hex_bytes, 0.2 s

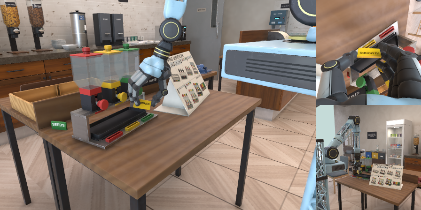R -55 271 851, -36 93 -2, -85 -34 -41, 65, tips 0 -43 176, 30 36 177, 0 46 179, -30 36 177. Base. Camera 409, 0 33 95, 100 1 0

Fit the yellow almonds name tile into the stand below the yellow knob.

82087189F7BB74E639AB480080C8008007F48008007F17FF800800800800800800
